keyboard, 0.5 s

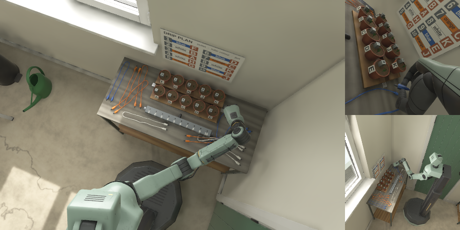R 324 1381 344, 23 96 17, -27 -10 96, 1, tips 22 41 128, 25 68 130, 8 54 76, -13 51 68. Base. Camera 1519, 0 97 24, 100 0 0

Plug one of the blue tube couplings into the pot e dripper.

> a18 r34 w20 i8 q3 l17 x1 thumb 1 -2 1 index 0 1 0 ring 0 2 -2
